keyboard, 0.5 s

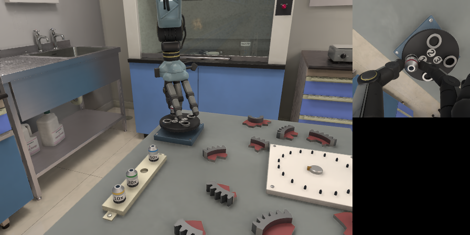R -19 330 891, 1 100 2, 39 1 -92, 27, tips 0 -26 177, 30 125 157, 0 25 177, -30 124 157. Camera 428, -1 39 92, 100 3 0

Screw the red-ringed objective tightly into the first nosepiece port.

> d1 k1 q36 l1 z6 thumb 0 -5 -1 middle 0 2 0
